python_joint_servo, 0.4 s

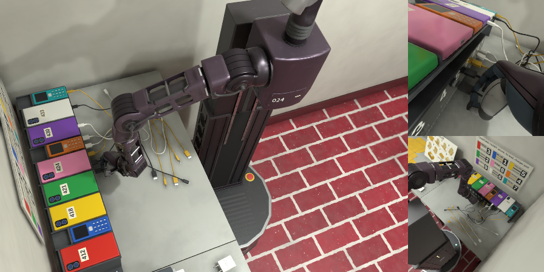R joints -7 73 -77 82 49 -53 -138, -3 -536 17, 4 -42 -91, -100 -9 0, 0, tips 14 27 90, 16 41 91, 6 37 60, -8 34 53, -17 33 48. Torso joints 840. Base. Camera 743 -591 1450, -47 26 -84, 31 94 12
arm.servo_j([-0.127, 1.279, -1.343, 1.430, 0.858, -0.929, -2.405])
arm.gripper.move(0.000)
arm.move_thumb(0.014, 0.027, 0.090)
arm.move_index(0.016, 0.041, 0.091)
arm.move_middle(0.006, 0.037, 0.060)
arm.move_ring(-0.008, 0.034, 0.053)
arm.move_little(-0.017, 0.033, 0.048)
torso.move(0.840)
base.move(0.000, 0.000, 0.000)

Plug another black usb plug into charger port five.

arm.servo_j([-0.119, 1.289, -1.338, 1.394, 0.896, -0.907, -2.464])
arm.move_thumb(0.015, 0.034, 0.087)
arm.move_index(0.018, 0.034, 0.087)
arm.move_middle(0.006, 0.037, 0.056)
arm.move_ring(-0.008, 0.034, 0.050)
arm.move_little(-0.017, 0.033, 0.046)
